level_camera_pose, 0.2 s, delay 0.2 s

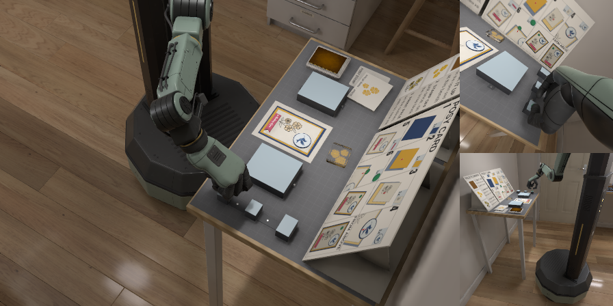R -2 1205 697, 0 100 1, 86 0 -52, 7, tips 22 38 129, 24 75 131, 8 52 89, -13 48 79. Base. Camera 2079, 0 84 55, 100 -1 0
R500801424500600501586500448007t500500500i500500500m500500500r500500500 B500500500

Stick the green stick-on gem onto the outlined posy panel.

R499801423500600500585500448007i500501501r500500499
